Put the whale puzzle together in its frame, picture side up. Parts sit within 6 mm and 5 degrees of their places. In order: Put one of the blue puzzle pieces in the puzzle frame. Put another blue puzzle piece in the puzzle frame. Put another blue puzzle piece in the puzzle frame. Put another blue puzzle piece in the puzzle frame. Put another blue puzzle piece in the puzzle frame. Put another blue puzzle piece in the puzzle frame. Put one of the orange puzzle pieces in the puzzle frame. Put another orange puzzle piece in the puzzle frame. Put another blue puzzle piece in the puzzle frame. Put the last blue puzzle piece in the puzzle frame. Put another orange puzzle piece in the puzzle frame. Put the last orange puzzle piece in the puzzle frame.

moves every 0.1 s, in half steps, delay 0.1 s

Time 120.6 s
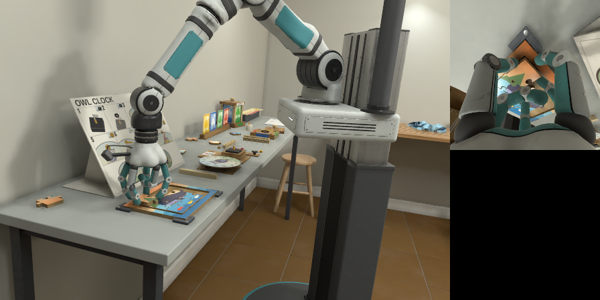C514 R453591480500600500544500590050t500467648i538487647m517526646r480529648l520507593e512452512

Rt500507498m498496499
Rt500508497m500495500
hold
hold
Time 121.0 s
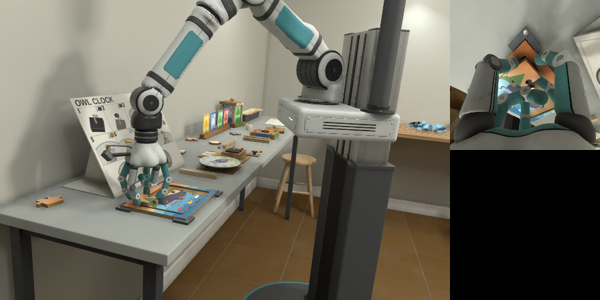C514 R453591480500600500544500590050t500469648i538487647m518527647r480529648l520507593e512452512

Rt500501498m500497499
Rm501496498
Rt500500498
Rt500503498m501495498
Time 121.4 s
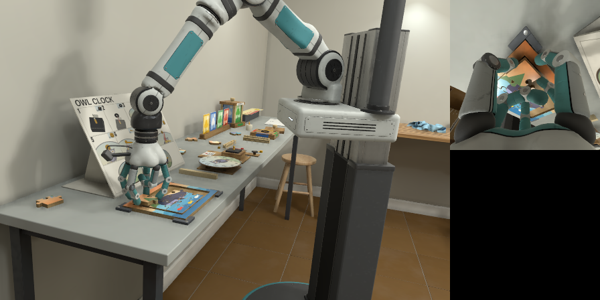C514 R453591480500600500544500590050t500467647i538487647m518525646r480529648l520507593e512452512

Rt500506498m500495499
Rt500508498
hold
R501498502500498500500
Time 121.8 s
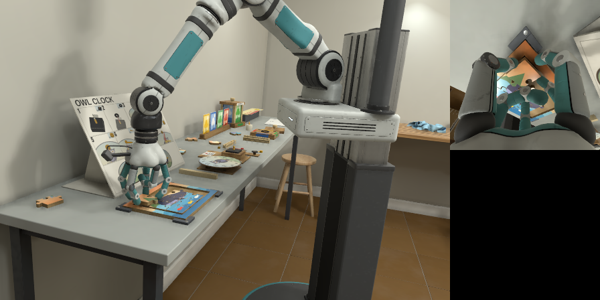C514 R453591480500600500544500590050t500467647i538487647m519525647r481529648l520507593e512452512

R501496502500494500500
R501496502500492500500
R501498502
hold
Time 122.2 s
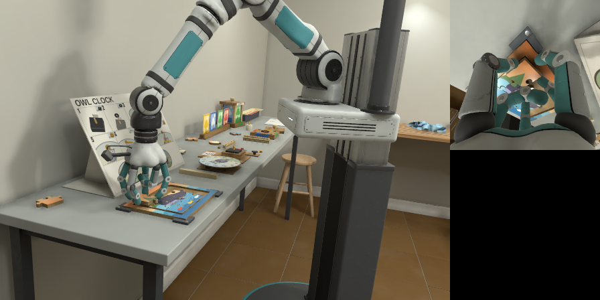C514 R453591480501600500540500592050t500468647i538487647m519525647r481529648l520507593e512452512

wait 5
Rt500496500m502502500r498503500
Rt500494500
Rr498502499
Rt500498500m502503500r498503500
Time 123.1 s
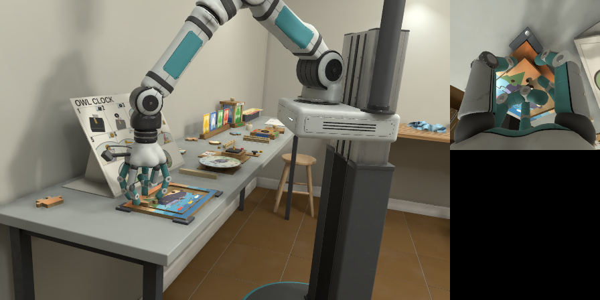C514 R453591480500600500540500592056t500463647i538487647m521527647r479531648l520507593e512452512

Rt500502500m501502500r498502500
Rt500502500r498501500
Rt500501500m500501500
Rr499500499
Rt500499500r499500499
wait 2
R501480502499500503500t500498500i498501500m501502500r501499500l473491540
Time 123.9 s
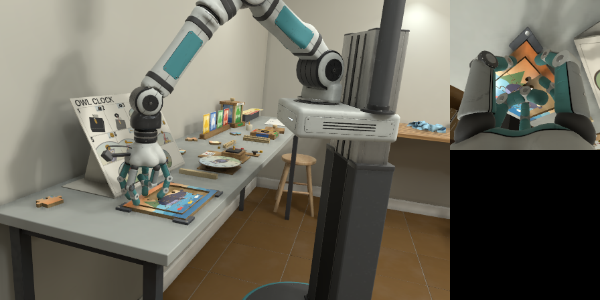C514 R453591480500600500540500592059t500463647i538488647m522529647r477533647l520506594e512452512

R499460503498502505500t500498500i499500500r500499500l445482553
R492438501497504508500t500498500m501502500
R482426499493504510500l460487522
R465420496490504516500l482494506
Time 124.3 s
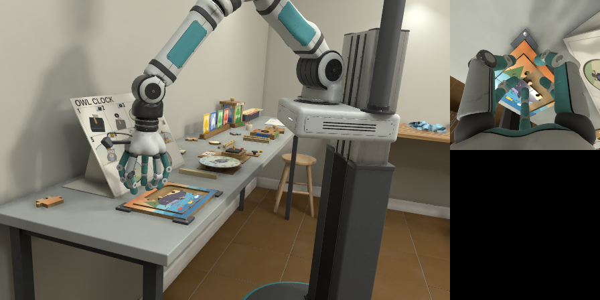C514 R450580479495600497542505591062t500461647i537488647m523531647r477532646l470490645e517444516

R450426496489504520500
R439448497487502525500
R435472497486502528500
R443486500486504528500
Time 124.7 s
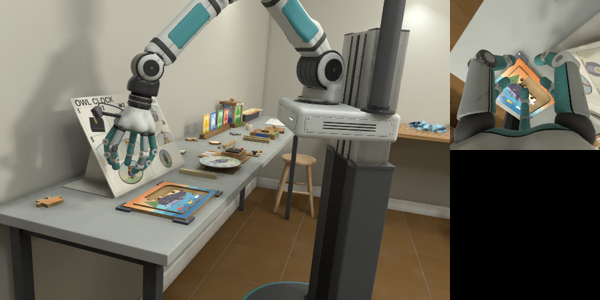C514 R435568478475596487542523588062t500461647i537488647m523531647r477532646l463488647e519440519

R452490502488504527500
R466492507489504525500
R478494510491502519500
R491496509
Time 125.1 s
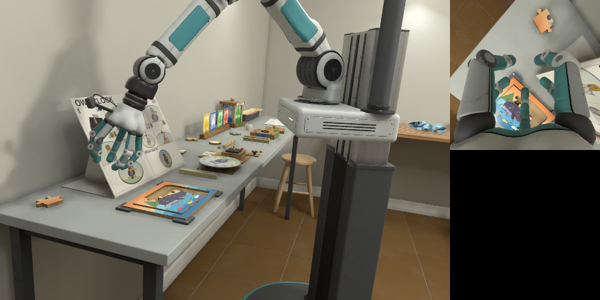C514 R428567478461590482539534585062t500461647i537488647m523531647r477532646l463488647e519439521

hold
R501498502
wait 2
B507504500
B519511500
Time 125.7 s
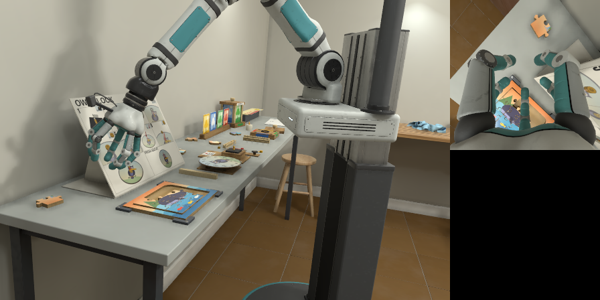C514 R427566478459589481539535585062t500461647i537488647m523531647r477532646l463488647e518439521

B530517500
R495504498500500500500 B535519500
B532518500
B523513500
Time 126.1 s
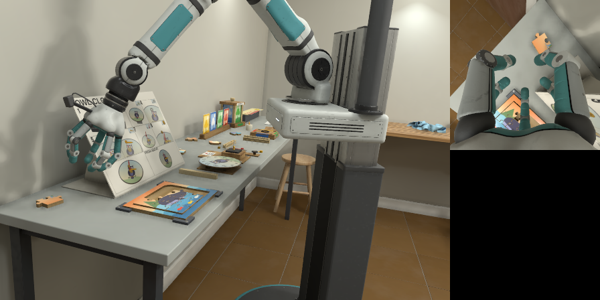C514 R411568469460590481539535585062t500461647i537488647m523531647r477532646l463488647e505439513

hold
hold
hold
hold
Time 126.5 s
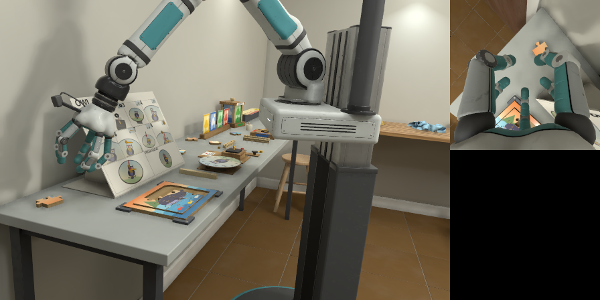C514 R412566469459589481539536585062t500461647i537488647m523531647r477532646l463488647e503439512

hold
hold
hold
hold
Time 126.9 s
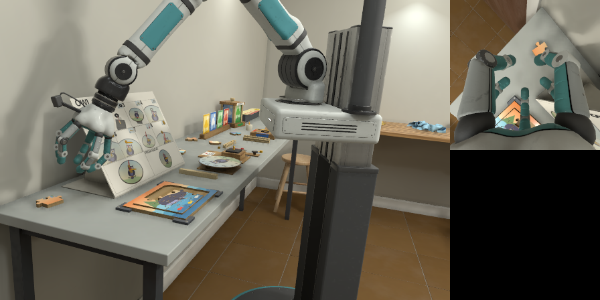C514 R411567469459589481539535585062t500461647i537488647m523531647r477532646l463488647e503439511

R501496497504486505500t500499500i501500500m501501500r500501500l499500500
R498498495511468510500
R489500494520454515500
R480500496525446517500
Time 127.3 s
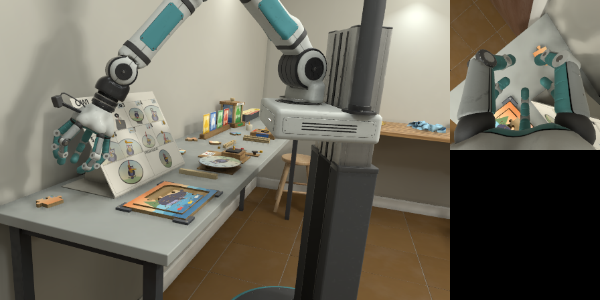C514 R410567467457588480518530594064t500460647i538488647m524532647r477533647l462488647e502440511

R472500497526442519500
R469496499527442521500
R469494503531442519500
R467492504532442516500
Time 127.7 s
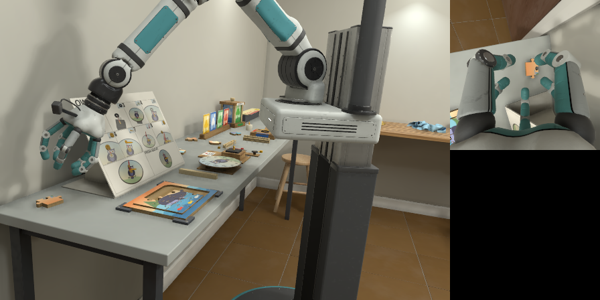C514 R402567467454586480467505594064t500460647i538488647m524532647r477533647l462488647e500443511

R468498508532444512500
R470506511532444507500
R474514514534442502500
R477520517535442495500
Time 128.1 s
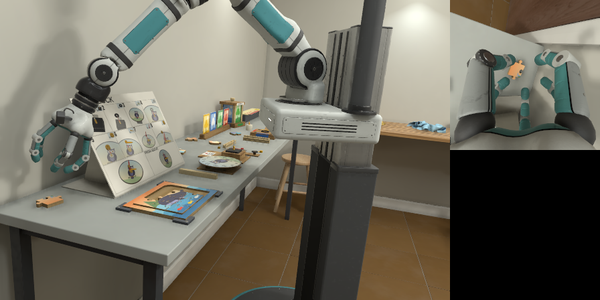C514 R395569469459590483431482570064t500460647i538488647m524532647r477533647l462488647e495448511

R481526517532448488500
R484530518528460479500
R487534515521478473500
R490536511514492472500
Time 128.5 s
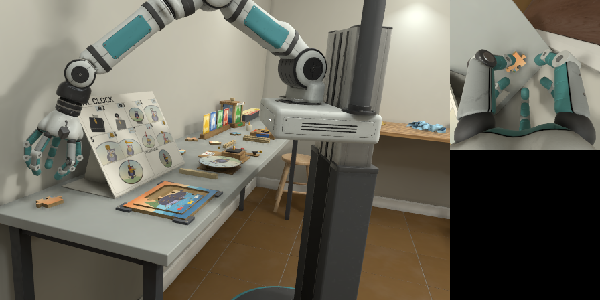C514 R392577472479597492413485548064t500460647i538488647m524532647r477533647l462488647e487459509

R492536510510500474500
R493536510511502475500
R497534508508500479500
R499530507506500484500
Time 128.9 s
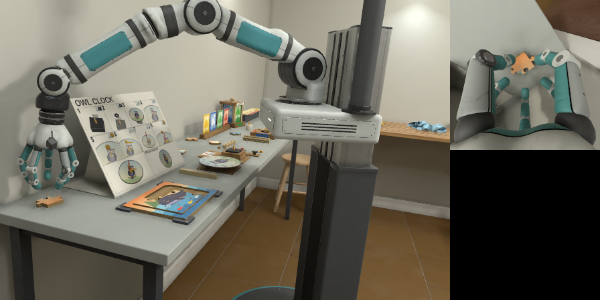C514 R391584474495600498412496547064t500460647i538488647m524532647r477533647l462488647e480476508

R501524506504500489500
R502518504502500495500
R501512502
R501508502
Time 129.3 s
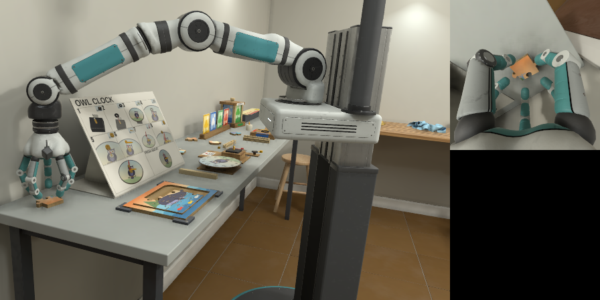C514 R391589474500600500412500547064t500460647i538488647m524532647r477533647l462488647e478484507

R501508502
R501506502
hold
R503500501
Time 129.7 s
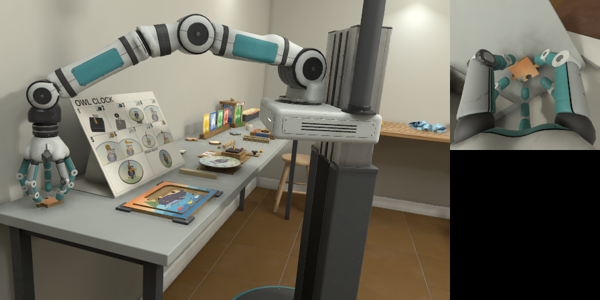C514 R391591474500600500412500547064t500460647i538488647m524532647r477533647l462488647e478485507

hold
hold
hold
R502504504500502500500
R502510505500504500500
